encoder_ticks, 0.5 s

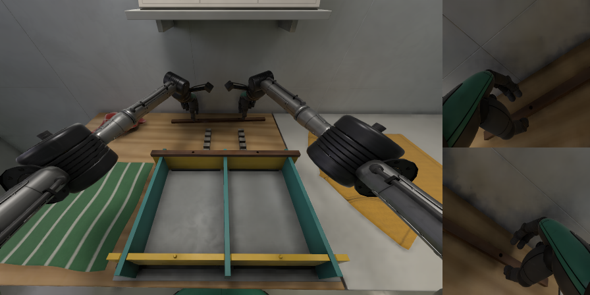R joints 91 4 -60 28 47 -54 22, 794 -100 818, 3 5 -100, 100 4 3, 38, tips 15 20 124, 24 73 125, 6 73 125, -10 40 66, -22 39 59. L joints 89 12 -64 41 46 -58 32, 784 126 816, 3 -3 -100, -100 -3 -3, 38, tips 15 -20 124, 24 -73 125, 6 -73 125, -10 -40 66, -21 -39 59. Torso joints 158. Base. Head 0 31. Camera 193 0 1199, 70 0 -71, 0 -100 0
3083,2095,1367,2366,2587,1433,2294,38,15,20,124,24,73,125,6,73,125,-10,40,66,-22,39,59,3058,2185,1321,2511,2567,1390,2410,38,15,-20,124,24,-73,125,6,-73,125,-10,-40,66,-21,-39,59,158,0,0,2048,2049,2406

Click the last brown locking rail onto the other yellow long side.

3062,2087,1370,2346,2582,1469,2291,38,15,20,124,24,73,125,6,73,125,-10,40,66,-21,39,59,3035,2178,1316,2499,2551,1415,2421,38,15,-20,124,24,-73,125,7,-73,125,-10,-40,66,-21,-39,60,158,0,0,2048,2048,2405
